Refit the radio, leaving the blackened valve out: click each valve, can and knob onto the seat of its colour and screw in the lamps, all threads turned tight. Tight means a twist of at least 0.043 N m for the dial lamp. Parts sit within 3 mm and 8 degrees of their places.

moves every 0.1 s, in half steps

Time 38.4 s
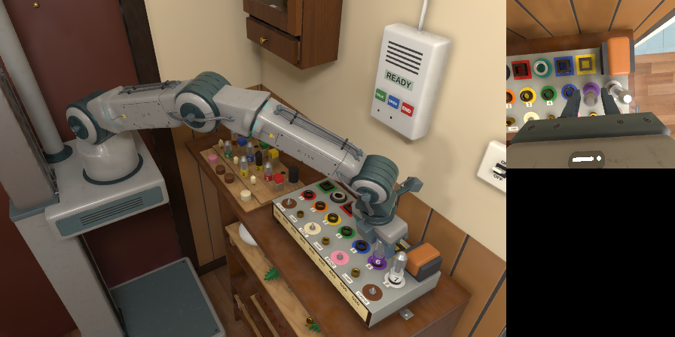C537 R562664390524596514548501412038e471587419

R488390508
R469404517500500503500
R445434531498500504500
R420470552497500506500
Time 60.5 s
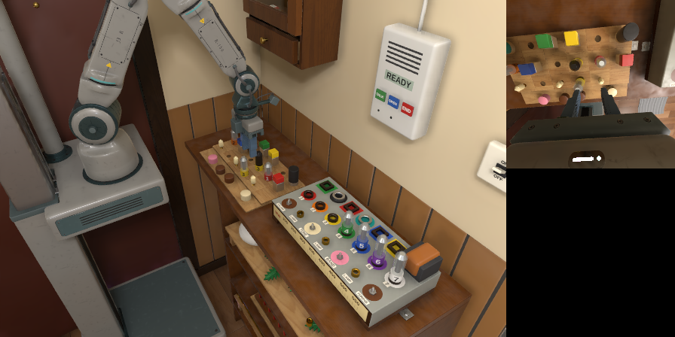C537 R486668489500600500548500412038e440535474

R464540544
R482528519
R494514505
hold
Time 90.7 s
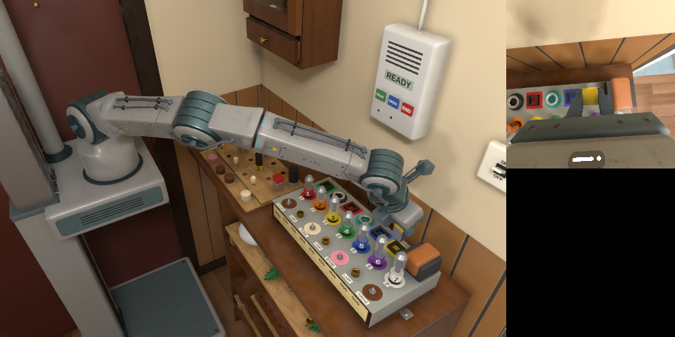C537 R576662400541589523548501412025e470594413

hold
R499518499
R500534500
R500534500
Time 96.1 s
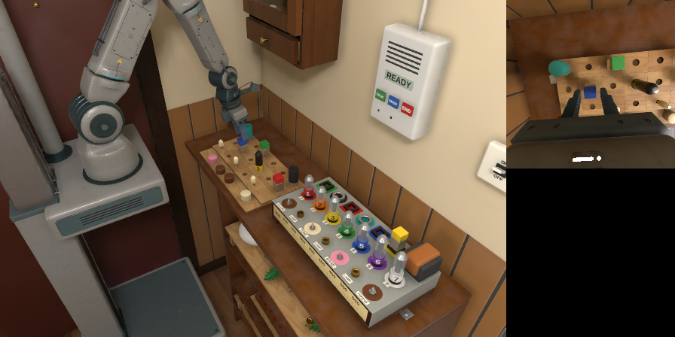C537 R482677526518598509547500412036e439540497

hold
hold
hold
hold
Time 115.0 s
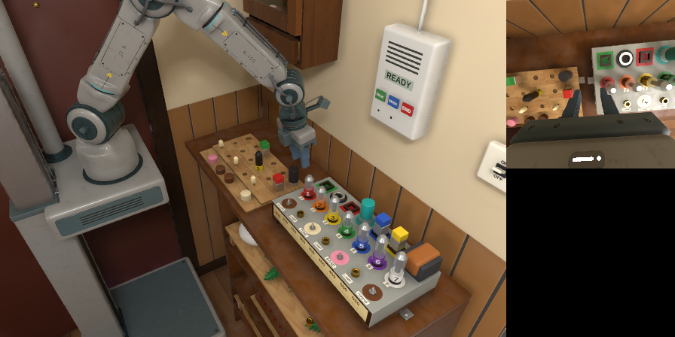C537 R522659462514599508547500412036e449541455

R427558572498498504500
R439574561498500504500
R457576542
R478562520500500503500
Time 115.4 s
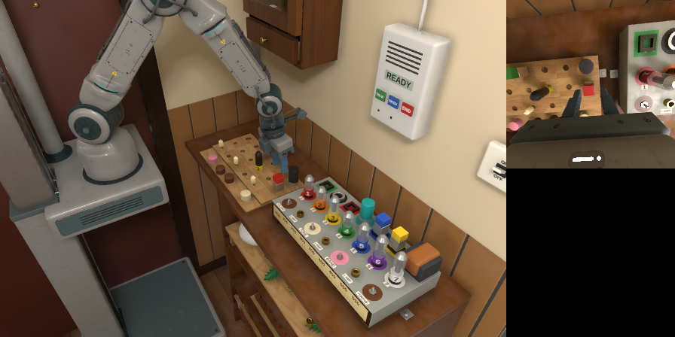C537 R510674473512599507547500412036e452542462

R491538505
R499516501
hold
hold
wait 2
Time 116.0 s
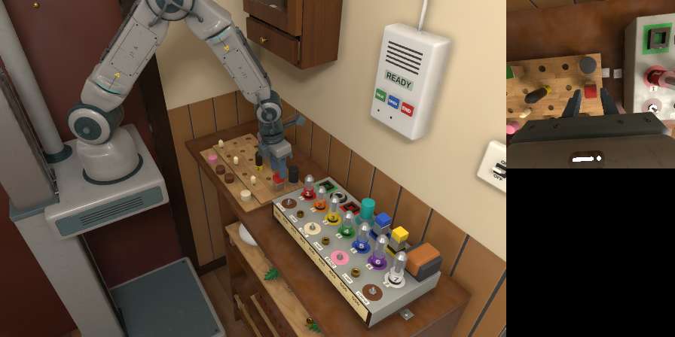C537 R510677473511599507548501412036e455545463

R500528500
R500558500
R500564500
R500548500
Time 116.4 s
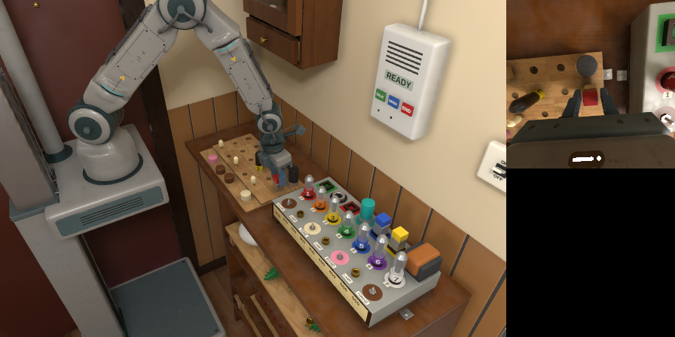C537 R510686473511599507548501412036e461550463

R499526499
hold
hold
R499498501500500500464
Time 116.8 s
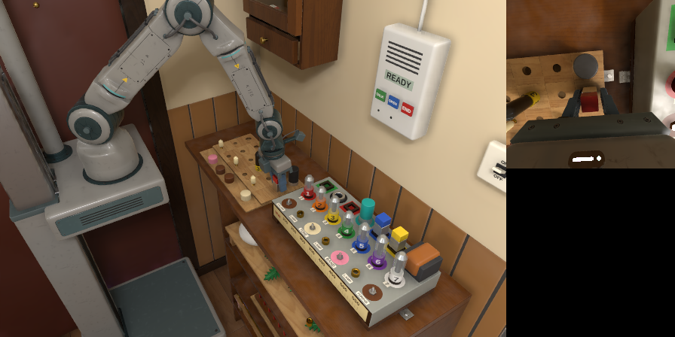C537 R510690473511599507548501412036e463553462

hold
R500500500
hold
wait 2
R500478500
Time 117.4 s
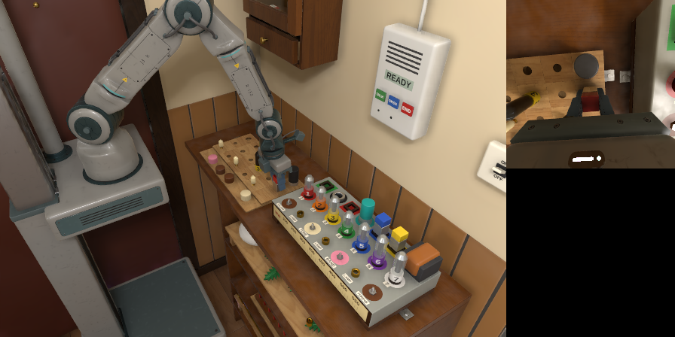C537 R510689473511599507548501412025e463553463

R503454497
R522426491
R545412481
R574418471
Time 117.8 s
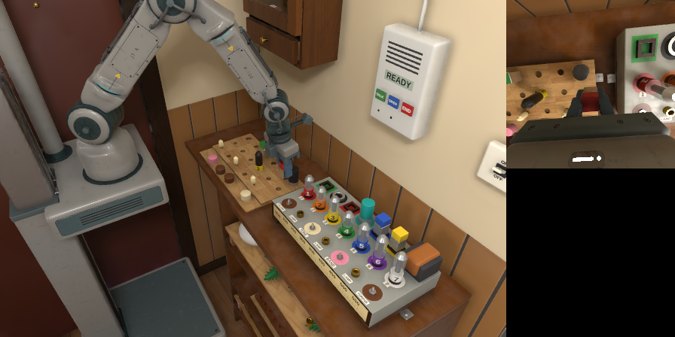C537 R517673471511599507548501412025e456546461

R594436460
R603452447
R603462435
R594474422
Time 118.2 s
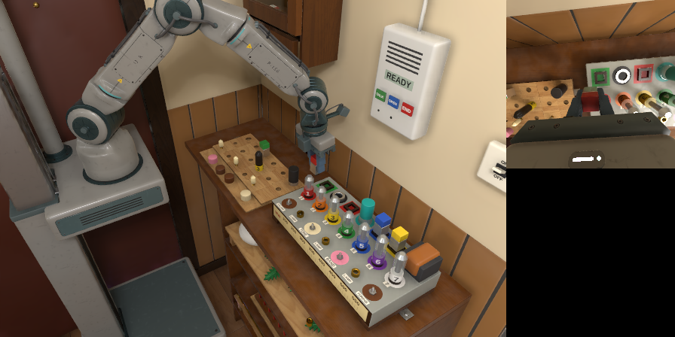C537 R538663458511599507548501412025e460550456

R585486409
R575496402
R565504403
R546516426
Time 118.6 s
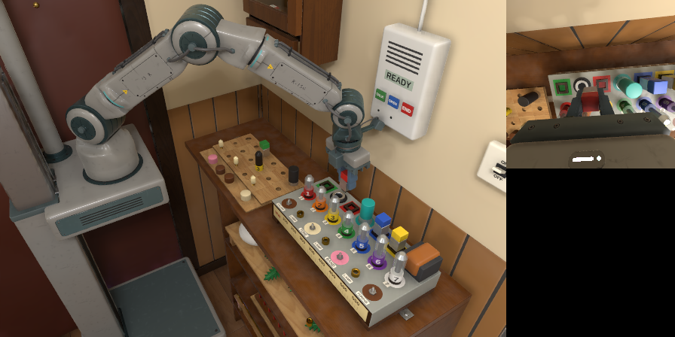C537 R552663440511599507548501412025e469562446

R526522454
R512514481
hold
R500500500
hold
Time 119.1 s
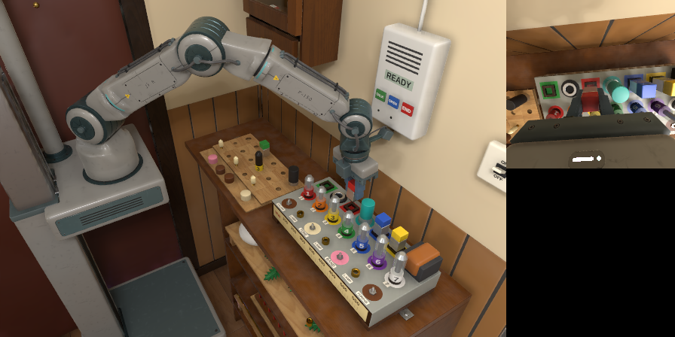C537 R556666434511599507547501412025e471568443

R500502500
R499518501
R499534501
R501532501
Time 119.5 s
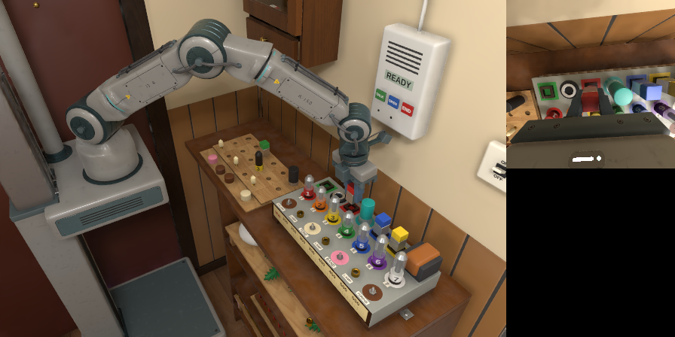C537 R556670434511599507547501412025e472569442

R500522500
R500524500
R500534500
R501536501
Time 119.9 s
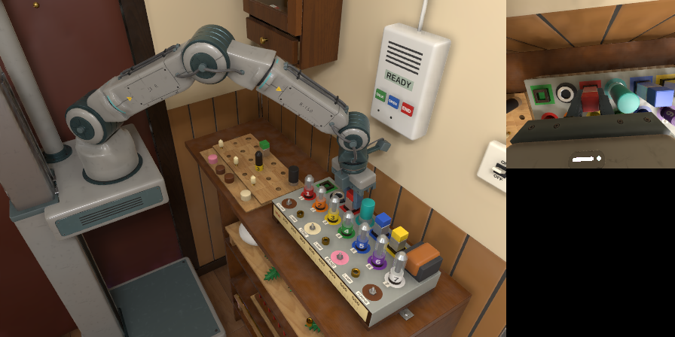C537 R556674434512599507547500412025e474572442

R501544501
R501548501
hold
hold
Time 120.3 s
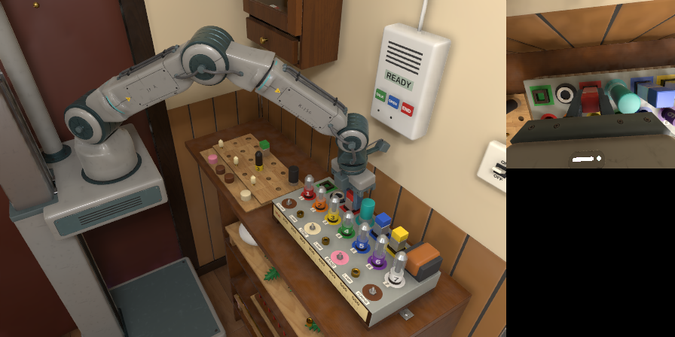C537 R556675434513599507547501412026e474573442

hold
R500528500
R500514500
R500504500
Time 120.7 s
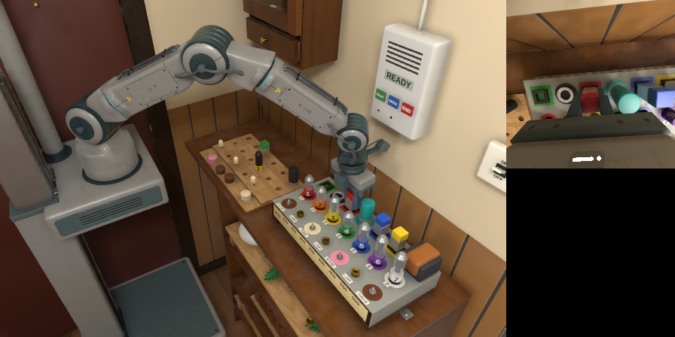C537 R556675434513599507547500412025e473572442

R500496500
R500494500
hold
hold
R500494500499500501511
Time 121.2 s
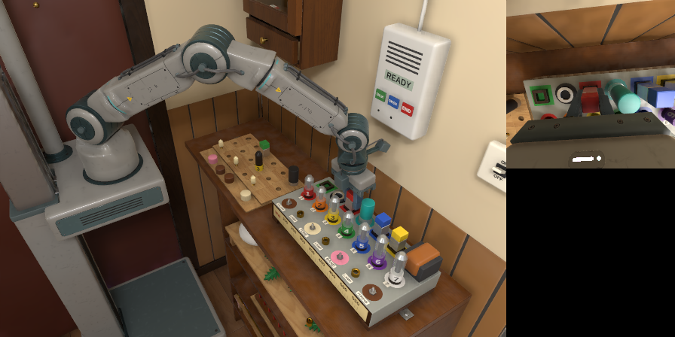C537 R556675434512599507547501412025e473571442

hold
hold
R499502501500500503500
R499490501
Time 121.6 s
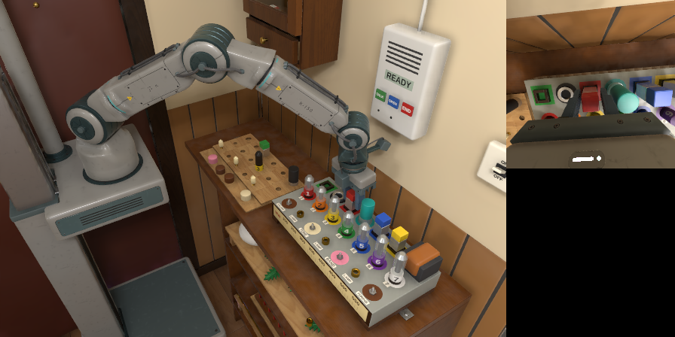C537 R556674434512599507547500412036e473571442

R499470501
R500442500
R500416500
R495418513
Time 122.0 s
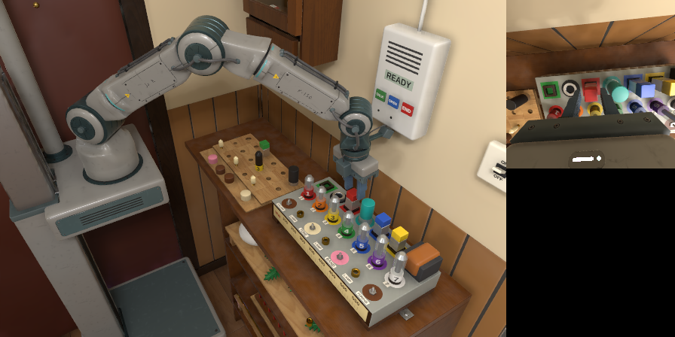C537 R556665434511599507547501412036e470566443

R487450533
R480498561
R475538582
R467558595500500500507
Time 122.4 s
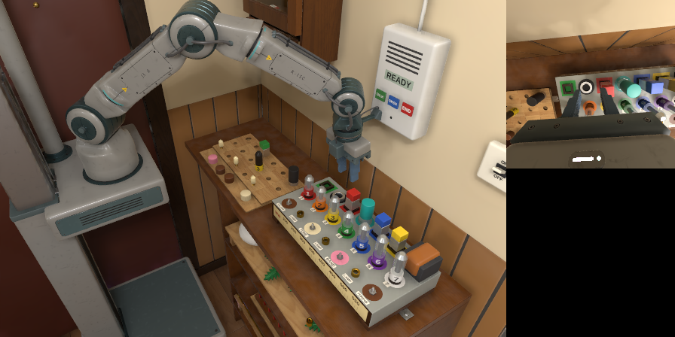C537 R553658443511599507547500412036e467560449

R456562597
R442552594
R427538589
R414526584
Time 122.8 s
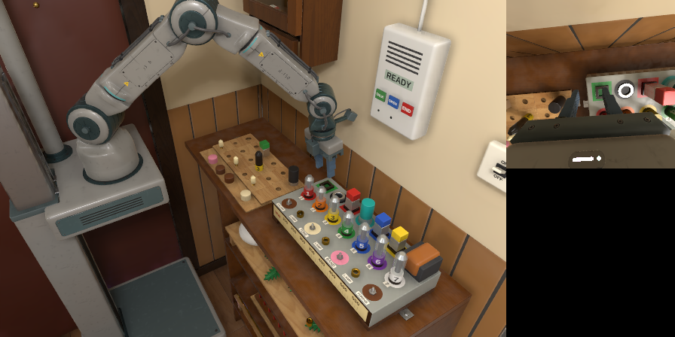C537 R540671466512599506547500412043e465555459

R406514575
R417512557
R443518536
R471520518
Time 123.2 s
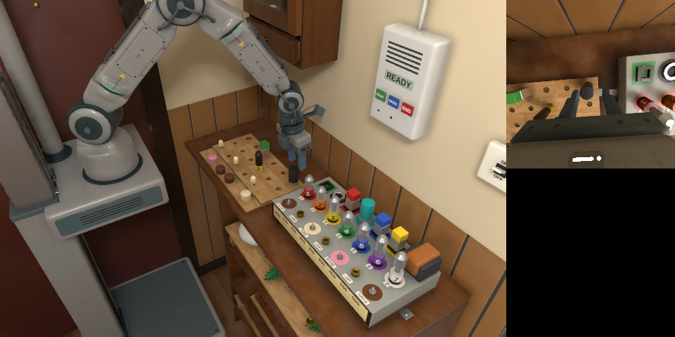C537 R523674479512599506547500412043e459549466

hold
R499502501
hold
hold
hold
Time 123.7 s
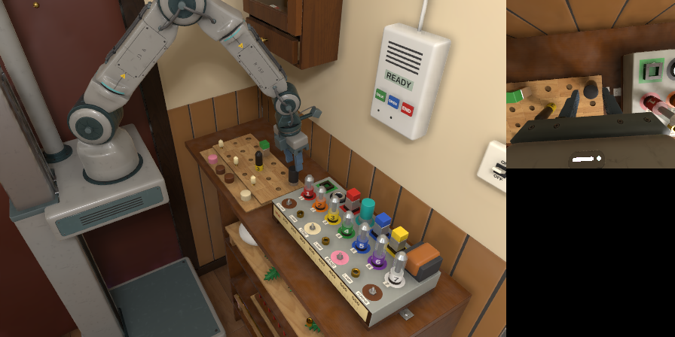C537 R522675480511599506547500412043e459549467

R500526500
R501550499
R501554499
R500542500
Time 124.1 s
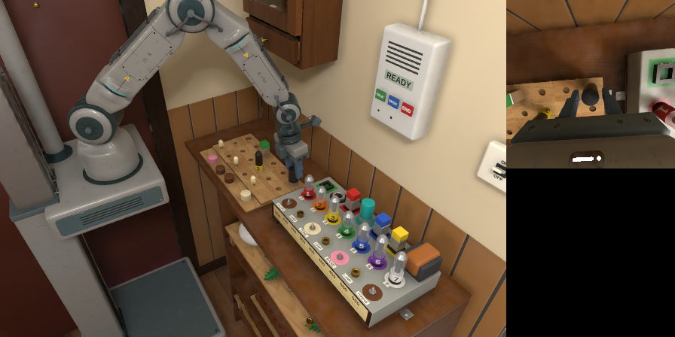C537 R522684480511599507547500412043e464554467

R499524501
hold
hold
R500498500500500500460
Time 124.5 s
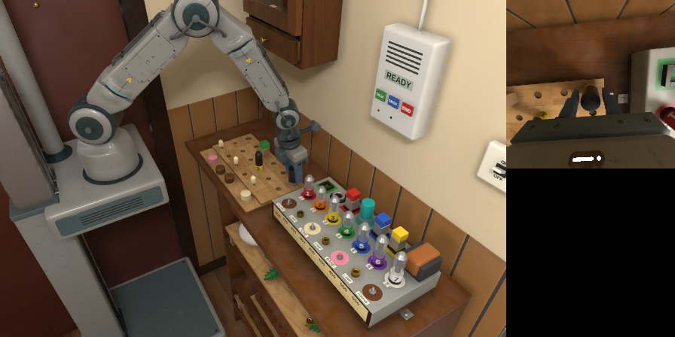C537 R522687480511599507547500412043e465555467

R500500500500500500460
R500500500500500500460
hold
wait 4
R500476500
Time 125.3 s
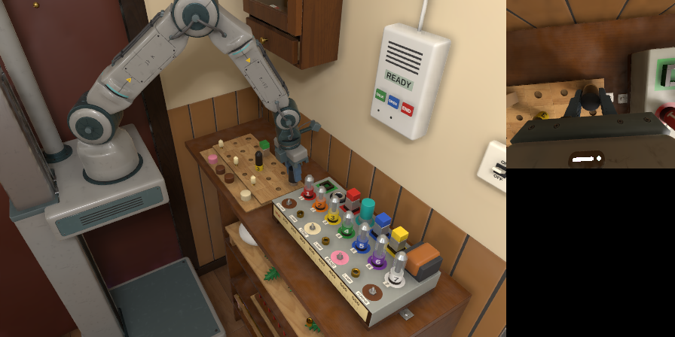C537 R522687480511599507547500412031e465555467

R503450494
R523428471
R544420444
R563422424
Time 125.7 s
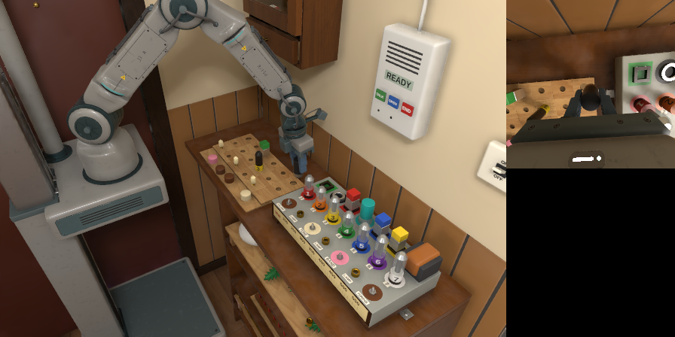C537 R527673474511599506547500412031e460550463

R571428414
R574434409
R572440410
R563462421
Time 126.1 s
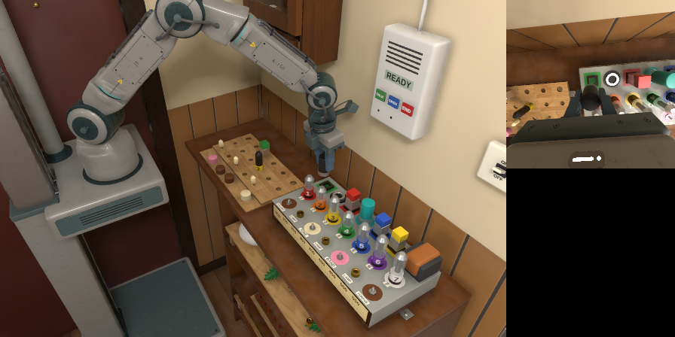C537 R542658455511599507548501412031e461552453

R551492437
R531522463
R513538485
R503528497
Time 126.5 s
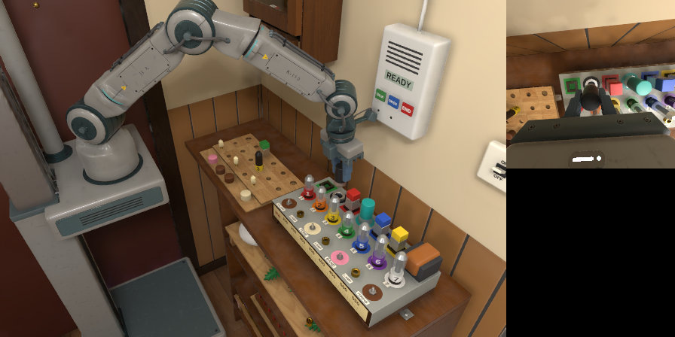C537 R550661446511599507547501412031e466559449

R500510500
hold
hold
R500518500
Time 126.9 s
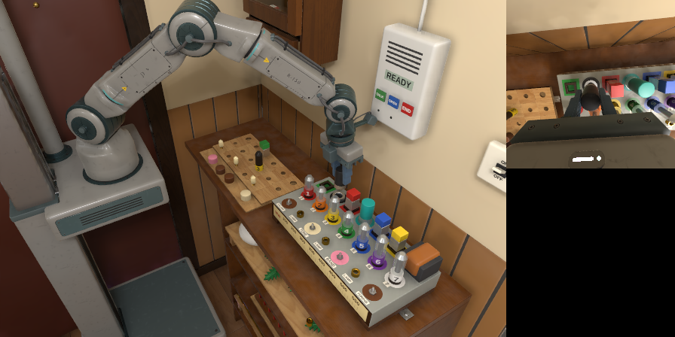C537 R550663446511599507547500412031e467559449

R500536500
R500536500
R500524500
R500522500
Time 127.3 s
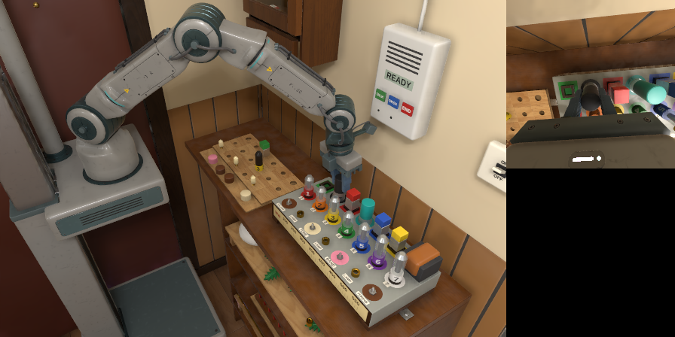C537 R550669446511599507547501412031e469562448

R500530500
R500536500
R500542500
R500544500
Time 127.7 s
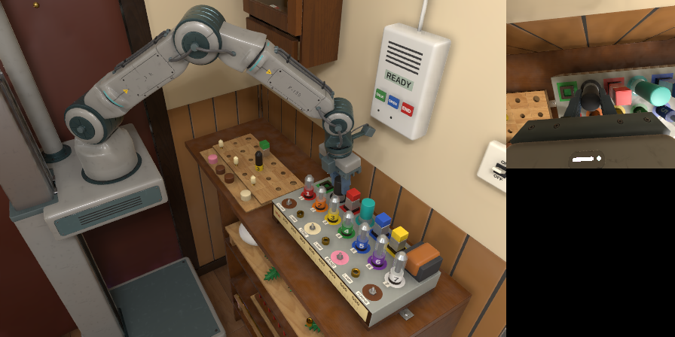C537 R550671446513599507547500412031e470564448

R500544500
hold
hold
R500526500
R500512500
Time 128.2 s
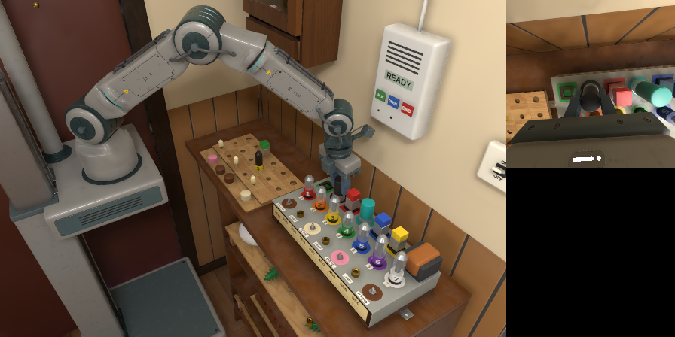C537 R550671446513599507547500412031e470564448

R500504500
R499496499
R499494499
hold
hold
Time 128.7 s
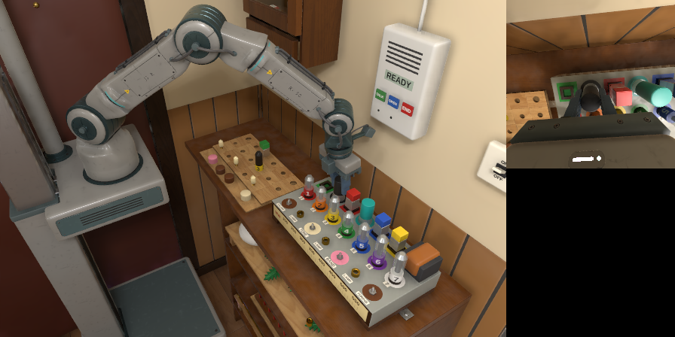C537 R550671446512599507547500412031e469563448

R500494500499500501512
hold
hold
hold
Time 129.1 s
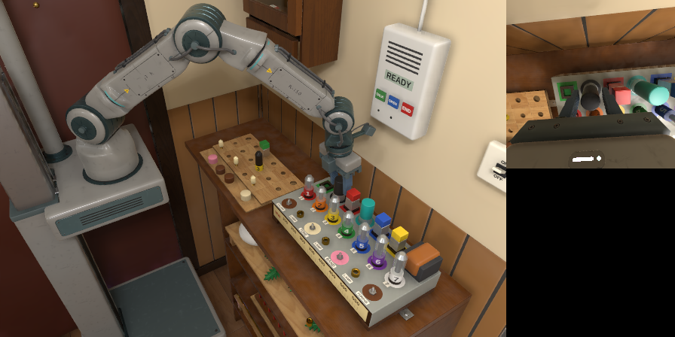C537 R550670446512599507547500412043e469563448

R500490500
R500468500
R496446501
R491434505
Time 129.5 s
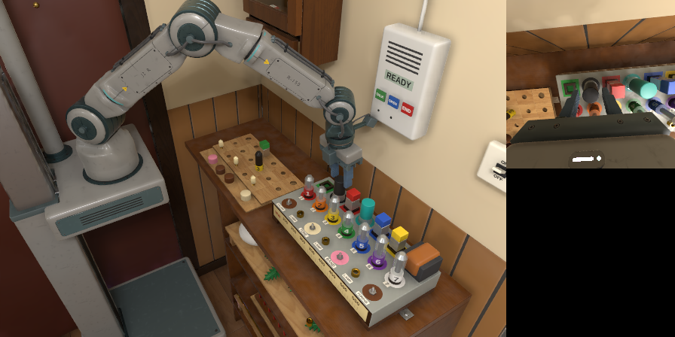C537 R550662446512599506547500412043e467560449

R470446514
R438472533
R407494550
R390500557501500499500
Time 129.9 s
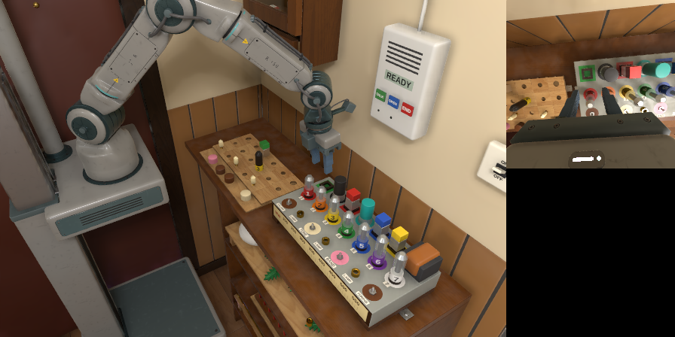C537 R535657454512599506547500412043e457548452

R388502561501500499493
R392504569501500499500
R403510583501500499500
R415514597501500499500
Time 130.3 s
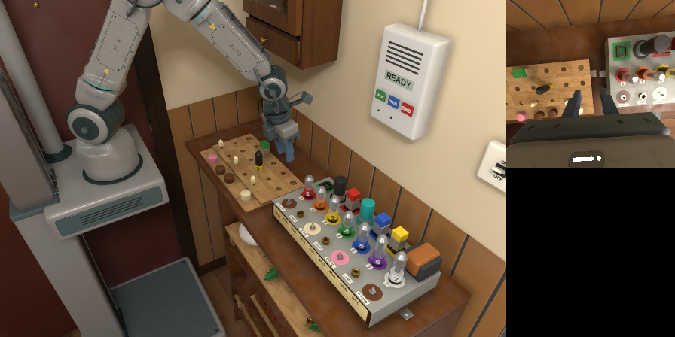C537 R512658470514599507547500412036e444537459

R433520607501500499500
R452524617501500499500
R470528622501498499500
R483532624
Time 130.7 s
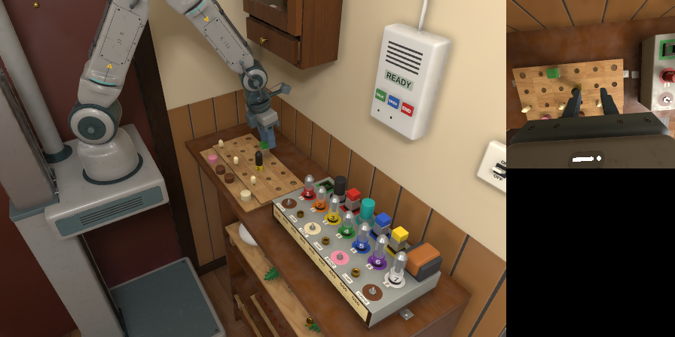C537 R503663495516598508548500412036e441535472

R490540623501500499500
R492548619503500497500
R494550595
R496548558501500499500
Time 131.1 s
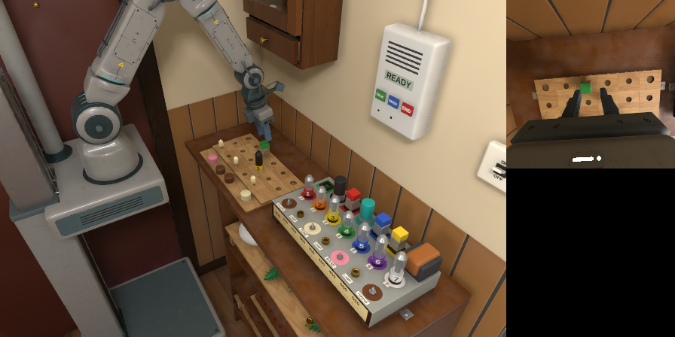C537 R501674518517598509548500412036e446542488

R499534525
R500516508501500499500
hold
hold
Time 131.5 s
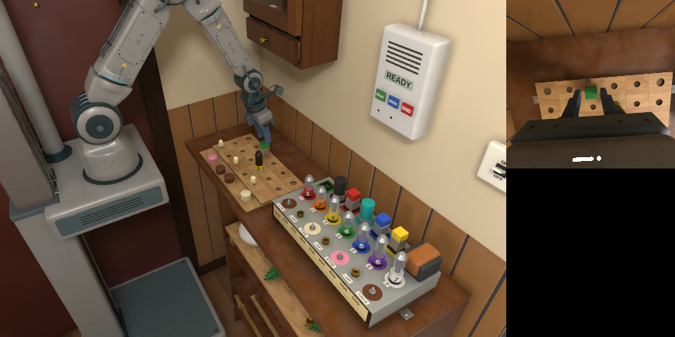C537 R501677520518598509548500412036e448545492

hold
hold
hold
R500500497
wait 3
